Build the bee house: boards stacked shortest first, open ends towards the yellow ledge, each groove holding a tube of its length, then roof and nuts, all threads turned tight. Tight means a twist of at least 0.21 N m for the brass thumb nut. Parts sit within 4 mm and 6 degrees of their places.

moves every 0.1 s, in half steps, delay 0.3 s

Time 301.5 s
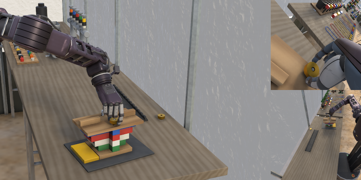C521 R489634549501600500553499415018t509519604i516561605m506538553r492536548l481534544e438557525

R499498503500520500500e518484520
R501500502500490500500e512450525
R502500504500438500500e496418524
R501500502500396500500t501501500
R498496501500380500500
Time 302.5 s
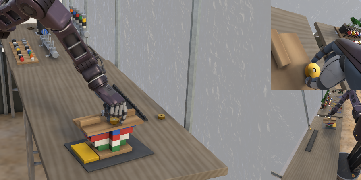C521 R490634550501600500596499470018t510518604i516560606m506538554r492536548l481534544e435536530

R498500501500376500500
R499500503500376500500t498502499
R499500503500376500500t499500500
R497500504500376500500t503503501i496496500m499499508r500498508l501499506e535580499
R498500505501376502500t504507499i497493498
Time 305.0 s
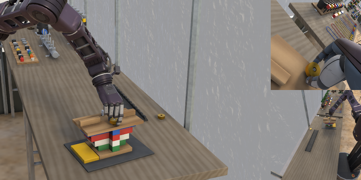C521 R490635550500600500567500426017t509518605i512560605m505536554r492534548l481535544e442538535

R496500502500380500500
R496500502500380500500t501499500m500500504r500500503l500500501
R496500502500380500500t502500500m500500505
R496500502500380500500t502501500i500501500m500500505l501498503
R497500504498380501500t502501500m500500505r500500502l501499503
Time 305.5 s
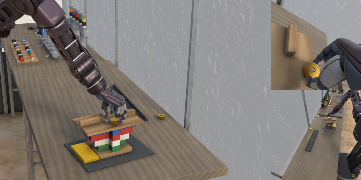C521 R490634550500600500599500517018t510517605i512560605m505536554r492534549l481535544e431537526

R498500505498382501500m500500502
R498498505501382502500t501505499i500496499m500501503r500500504l500500503
R498498505501380502500t502519495i502482495m500501500r500500502l500500501
R498498501501430502500t500505500i500495500m500501501r500500502l500499502
R496500502501514502500t500508499i501493499
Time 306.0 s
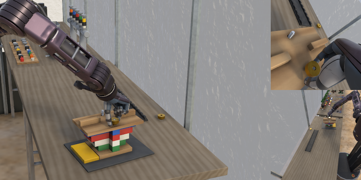C521 R489635550501600500538500592018t512517605i512561605m505536561r492534552l482533548e432553521

R497498504500586500500t501523492i504477492m500500499r500500499l500500499e466452485
R496498502500616500500t504538480i507464480m500500497r500500497l501500498
R498498501500620500500t506540478i507463478
R498498501501620502500t506540478i507462478m500500497r500500498l501501498
R499498503500622500500t506537481i506463480m500500497r500500498l501500498
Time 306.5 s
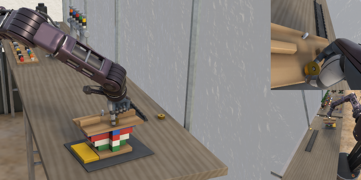C521 R489635550500600500532500595012t512522604i513557605m505537561r492534554l482533549e430551520

R502498504500620500500t506534484i505466483r499500498l500500498
R502498504499618498500t506529487i504470486m500500497r499500498l500500498
R503498501499620498500t507525490i503475490r500500498l500500498
R503498501499618498500t507520493i502480493m500500498r500501498e552490553
R501498502498618501500t506518495i502483495m500501498r500501498l500501498
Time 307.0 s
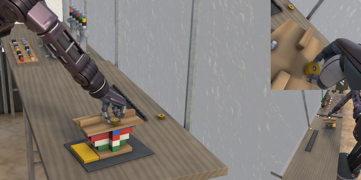C521 R489635550500600501597500523011t510523604i514557605m505537556r492534551l483533546e433535529

R501498502498620501500t501510498i502491498m500500499r500500499l500501500
R501498502500620500500t498501500i499500500m500500501r500499501l500500501e541540521
R499498503500596500500t498499500i500502500
R498500501500554500500t499498499i500504500
R498500501
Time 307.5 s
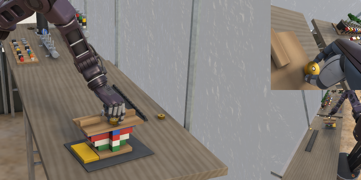C521 R489635550500600500572500431013t512521604i514557605m505537553r492534548l482534544e444538538

hold
Ri500498500
Rt501498501m500499503r500500502l500500501
Rt502498501i500499500m500500505l501499502
Rt502499501m500500505
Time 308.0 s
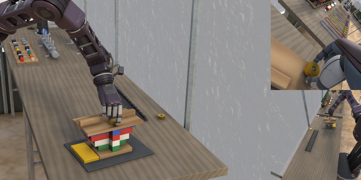C521 R489635550500600500545500410018t510519604i513561605m505537555r492534549l482533545e446541539

R501498502t501500500i499500500m500500503r500500502l500500501
Rl500500501
Rr500500502l500500501
Ri500501500m500500501r500500502l500500501
Rt500501500m500500502l500500501
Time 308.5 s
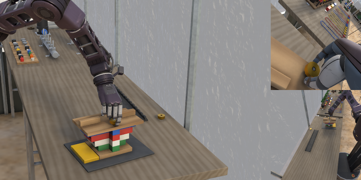C521 R489635550500600500545500411018t512517605i513560605m505537560r492534552l482532547e446541539

R498500501500492500500r500500502l500500501
R499500503500456500500l500500501
R499500503500414500500l500500501e473466489
R498498501500388500500
R496498502500380500500
R496498502500380500500l501500501
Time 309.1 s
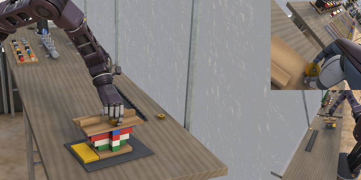C521 R490635550500600500567500426018t512518604i513561605m505536562r492534555l482532549e444538538

R498498501500380500500
R498500501500382500500t501500500
R496500502500380500500
R496500502500382500500
R497500504500380500500
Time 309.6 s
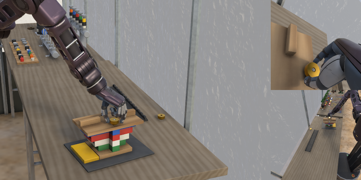C521 R490634550500600500598500517018t512518604i513561605m505536562r492534555l483532550e433536528

R499500503500382500500
R498500505500382500500t500505500i500496500
R498498505500380500500
R497498504501396502500i500498500
R497498504499470503500t501515496i502485496m500500499r500500499l500501499
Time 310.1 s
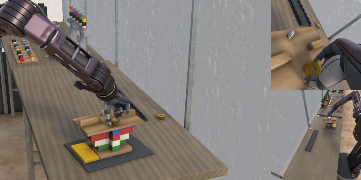C521 R490635550501600500538500592017t513518604i513561605m505536562r492534555l483532550e430552520

R497500504499554503500t503530487i505471487m500500497r500500497l500500498e477472489
R496498502500606500500t504540478i507462478
R496496502502620499500m500500497l500500498
R496496502500620500500t506540478i508462478m500500497r500500498l501500498
R499496503500622500500t507537480i507463480r500500498
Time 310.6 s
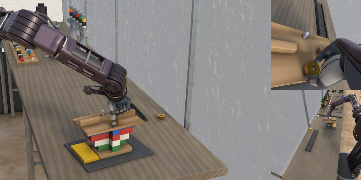C521 R490635550500600500532500595011t513523604i512556604m505536560r492534553l482533548e431553520

R500496504500622500500t507533484i506467484m500500497r500500498l501500498
R502496504500620500500t506528488i505471488r500500498l500500498
R502496504500618500500t505524491i504476491m500500497r500500498
R502496504499620498500t503519494i503482494r500500498l500500498
R502498504499618498500t503514496i501487496m500501498l500501499e554494559
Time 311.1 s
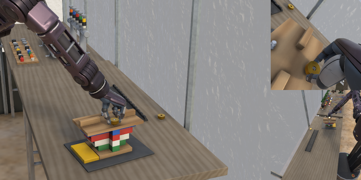C521 R489635550500600501597500523011t512523604i512557605m506536556r492533551l483533546e432536528

R500498504498620501500t504510498i498491498
R501498502498618501500t502504499i501497499m500500501l500500501e547518544
R499498503500604500500t500500499i503501500r500500501
R499498503500530500500t500498500i502503500
R501498502500448500500t501498500i502503500e482488486
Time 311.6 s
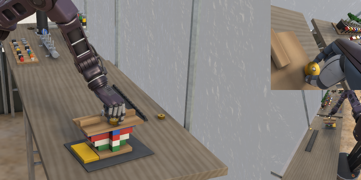C521 R489635550500600500572500430013t511521604i514557605m506537553r492533549l482533544e445535541

R501498502502394499500
R499498503502382499500i501499500
R499498503500378500500i500497500
R498500501500382500500
R498500501500382500500
